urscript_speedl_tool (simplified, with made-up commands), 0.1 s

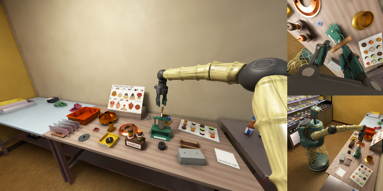R 145 319 733, 0 100 0, 94 0 33, 42. Base. Camera 1452, 0 32 95, 100 0 0

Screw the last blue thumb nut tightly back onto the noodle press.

speedl(in_tool([0.100, -0.177, 0.101, -0.01, -0.02, -1.13]), a=5)
rq_move(160)
set_base([0.000, 0.000, 0.00])
